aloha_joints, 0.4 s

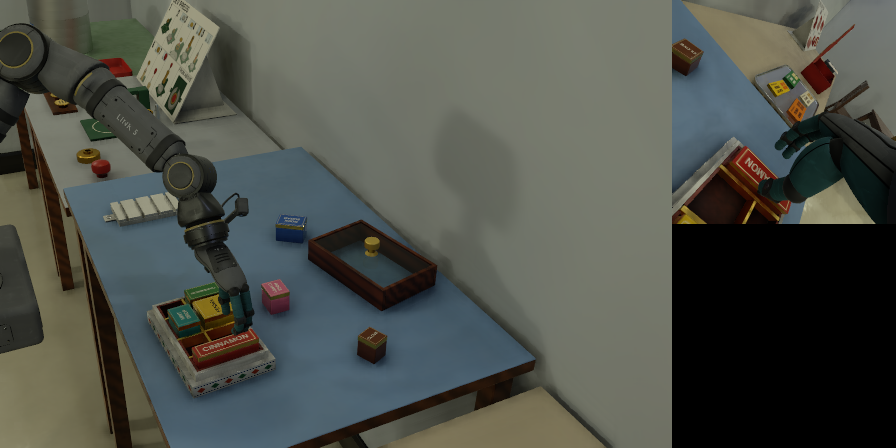R joints -22 41 -64 105 10 32 50, 424 -300 97, 0 0 -100, 7 -100 0, 37, tips 13 14 105, 20 64 105, 5 64 106. Torso joints 500. Base. Camera 136 -1145 771, 41 76 -50, 89 -46 3
[-0.376, 0.714, -1.115, 1.836, 0.171, 0.555, 0.880, 0.46, 0.013, 0.014, 0.105, 0.020, 0.064, 0.105, 0.005, 0.064, 0.106, 0.500, 0.000, 0.000, 0.000]

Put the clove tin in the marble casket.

[-0.377, 0.712, -1.117, 1.839, 0.170, 0.554, 0.879, 0.46, 0.013, 0.014, 0.105, 0.020, 0.064, 0.105, 0.005, 0.064, 0.106, 0.500, 0.076, 0.026, -0.001]
